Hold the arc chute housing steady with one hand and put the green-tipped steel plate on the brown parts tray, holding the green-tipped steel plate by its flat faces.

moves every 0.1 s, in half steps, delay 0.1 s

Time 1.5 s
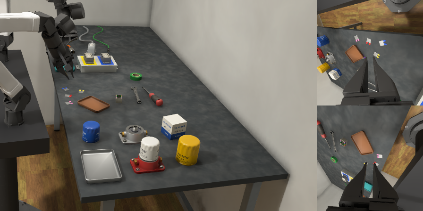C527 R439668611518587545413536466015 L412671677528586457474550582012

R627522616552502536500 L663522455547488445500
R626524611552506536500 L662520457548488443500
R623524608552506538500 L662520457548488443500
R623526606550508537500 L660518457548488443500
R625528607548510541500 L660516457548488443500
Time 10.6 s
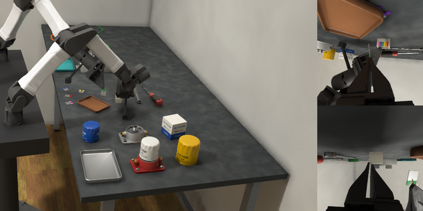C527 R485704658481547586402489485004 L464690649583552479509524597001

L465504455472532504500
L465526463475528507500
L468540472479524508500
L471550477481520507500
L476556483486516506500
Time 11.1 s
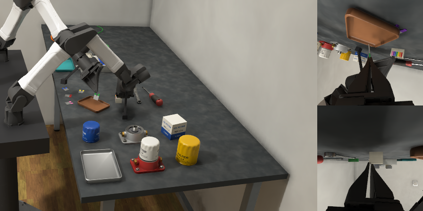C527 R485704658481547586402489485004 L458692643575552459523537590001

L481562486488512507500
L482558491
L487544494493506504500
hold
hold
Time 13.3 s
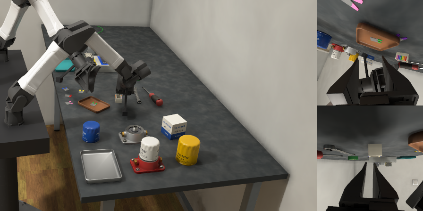C527 R485698658481548586402489485015 L451688642571550451533537587050

R520344445484502489500 L451408532546516486500
R512376443 L454444530542514493500
R501414446484502499500 L463464527536510498500
R489450457 L475474522
hold
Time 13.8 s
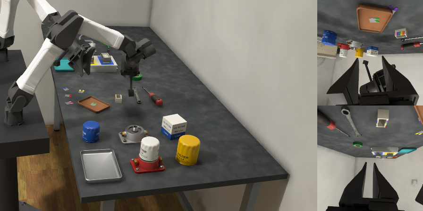C527 R490676653485552584401495486015 L445674646572553455542518589050

hold
L498476501506502495500
L501472498
hold
hold
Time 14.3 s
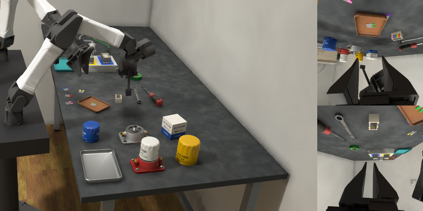C527 R487677650482554582402490485015 L443675648571557458543513589050

hold
hold
hold
hold
hold
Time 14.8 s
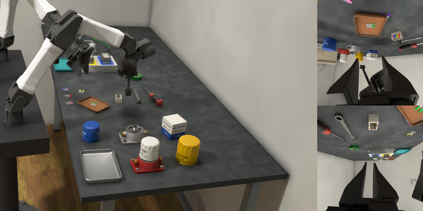C527 R487677650482555582402489485015 L443675648570557458543513589050

hold
hold
hold
hold
hold
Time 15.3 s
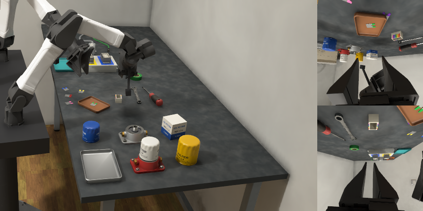C527 R487677650482555582402489485015 L443675648570557458543513589050

done
